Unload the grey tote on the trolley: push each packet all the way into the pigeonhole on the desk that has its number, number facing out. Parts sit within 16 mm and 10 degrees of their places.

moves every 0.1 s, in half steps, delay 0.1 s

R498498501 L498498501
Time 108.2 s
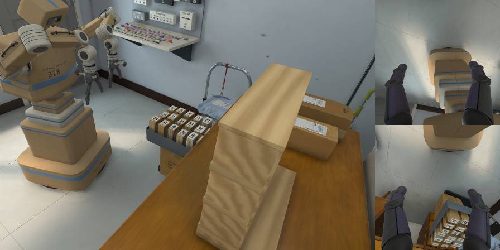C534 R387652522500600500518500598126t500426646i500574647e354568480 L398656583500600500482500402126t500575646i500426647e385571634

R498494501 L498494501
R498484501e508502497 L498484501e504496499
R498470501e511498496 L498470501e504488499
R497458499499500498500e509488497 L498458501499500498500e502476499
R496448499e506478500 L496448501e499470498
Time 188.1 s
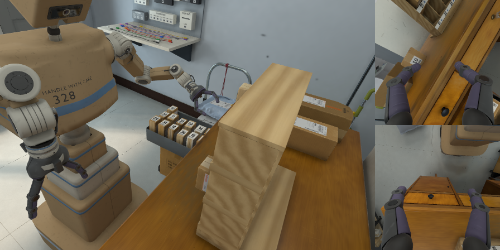C534 R430624343500600500549500587126t500426646i500574647e384546318 L541637490558523422434570471072t500545646i500456646e446627552

L473546600496480527500
L468546598496480527500
L465546596496480527500
L463546597496478527500
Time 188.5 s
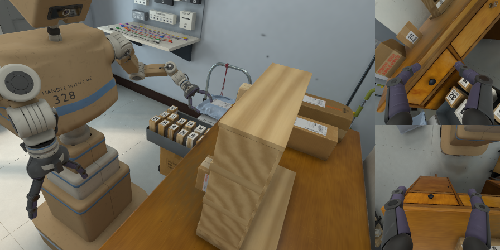C534 R430624343500600500549500587126t500426646i500574647e384546318 L535648511563532429427556460072t500545646i500456646e436624557

L458544594496478525500
L454544594496478527500
L452542594496478527500
L452540590496476525500
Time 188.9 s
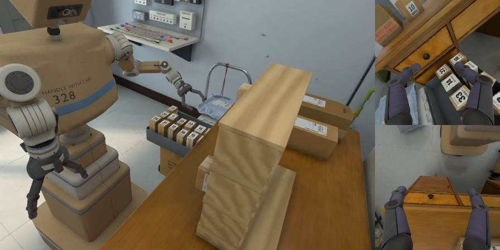C534 R430624343500600500549500587126t500426646i500574647e384546318 L526657531566542438425540447072t500545646i500456646e427621560

L449540587496476525500
L447540586496476527500
L442540585496478527500
L440540584496478525500
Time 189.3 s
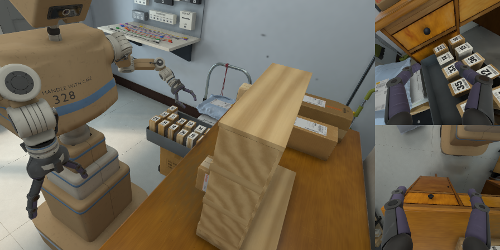C534 R430624343500600500549500587126t500426646i500574647e384546318 L515667549567553448429525434072t500545646i500456646e421617562

L437538583496476525500
L435540583496474527500
L435536581496474527500
L435532577496476527500
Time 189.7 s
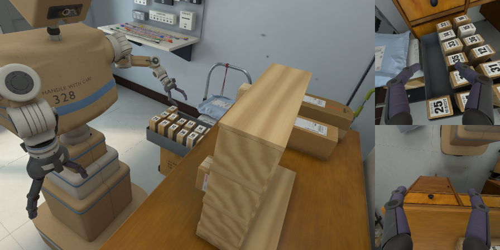C534 R430624343500600500549500587126t500426646i500574647e384546318 L504674564566562456437512423072t500545646i500456646e417613564

L442528566498478524500
L453520554498482520500
L468510536500488513500
L483504518
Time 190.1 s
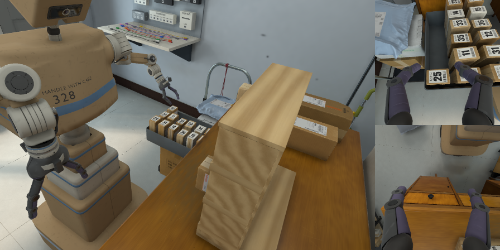C534 R430624343500600500549500587126t500426646i500574647e384546318 L492680578561571464449501414072t500545646i500456646e417608566

L493500504501498502500
hold
hold
hold
L498514501t500503500i500497500
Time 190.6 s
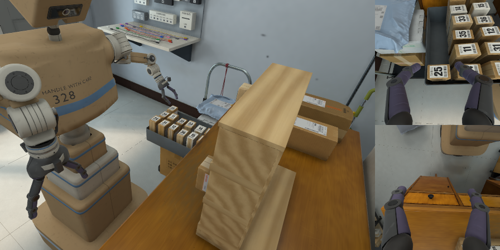C534 R430624343500600500549500587126t500426646i500574647e384546318 L492681579560572465449501414072t500545646i500456646e417608567

L498532501
L498548501
L497556499
L497556499
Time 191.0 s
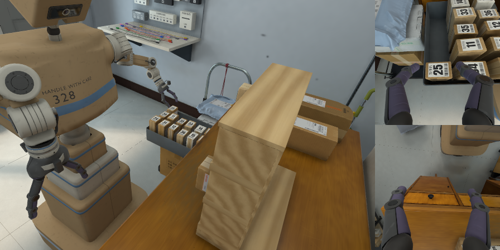C534 R430624343500600500549500587126t500426646i500574647e384546318 L492689579561571465449500414077t500547646i500454647e420610566

L500550500
L500538500
L498524501t500493500i500506500
L496514501t500487500i500512500
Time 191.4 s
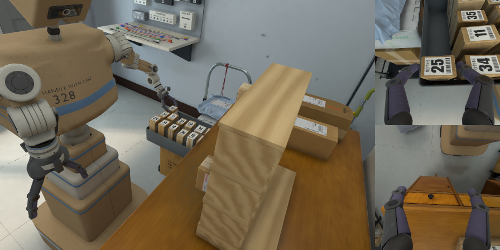C534 R430624343500600500549500587126t500426646i500574647e384546318 L492699579561571465449501414075t500546646i500454646e430614565

L498506501500502500500t500488500i500512500
Lt500499500i500501500
L500496500t500488498i500519497
L500484500t500476495i500537491
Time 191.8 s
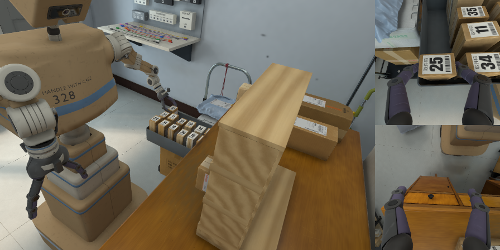C534 R430624343500600500549500587126t500426646i500574647e384546318 L492700579560571464448500414066t500541646i500458646e432614565

L498468501t500466491i500548483
L497442499
L497418499t500465489i500548482
L497398499500500500500t500466490
